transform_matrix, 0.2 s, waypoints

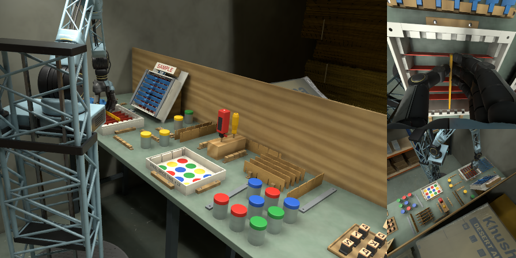R 637 57 64, 6 -5 -100, 73 -68 7, 0, tips 0 -14 176, 30 9 178, 0 9 178, -30 10 178. Base. Camera -1079 -597 672, 93 7 -37, 10 -99 6
matrix: 0.678 0.733 0.055 0.637 0.735 -0.677 -0.045 0.057 0.004 0.071 -0.997 0.064; gripper: 0.000; thumb: 0.000 -0.014 0.176; index: 0.030 0.009 0.178; middle: 0.000 0.009 0.178; ring: -0.030 0.010 0.178
base: 0.000 0.000 0.000

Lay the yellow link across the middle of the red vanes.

matrix: 0.691 0.720 0.063 0.640 0.723 -0.688 -0.064 0.058 -0.003 0.090 -0.996 0.056; thumb: 0.000 -0.001 0.170; index: 0.030 0.002 0.175; middle: 0.000 0.000 0.174; ring: -0.030 0.003 0.175
base: -0.001 0.000 0.000
